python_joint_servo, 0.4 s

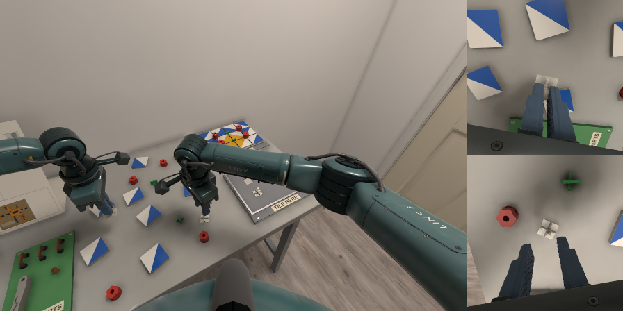R joints 68 -3 -84 72 -113 89 -56, 437 89 76, -1 0 -100, 77 64 -1, 28. L joints 93 67 -111 109 -95 74 -25, 409 332 113, -1 1 -100, -92 -39 1, 6. Torso joints 487. Base. Head 0 42. Camera 113 0 571, 74 0 -67, 0 -100 0
right.servo_j([1.180, -0.052, -1.471, 1.249, -1.973, 1.559, -0.980])
right.gripper.move(0.028)
left.servo_j([1.623, 1.175, -1.931, 1.905, -1.653, 1.284, -0.435])
left.gripper.move(0.006)
torso.move(0.487)
base.move(0.000, 0.000, 0.000)
head.move(-0.002, 0.741)

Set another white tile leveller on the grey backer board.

right.servo_j([1.169, -0.047, -1.480, 1.249, -1.987, 1.536, -0.978])
left.servo_j([1.575, 0.820, -1.869, 1.558, -1.565, 1.285, -0.386])
left.gripper.move(0.000)
head.move(-0.003, 0.740)
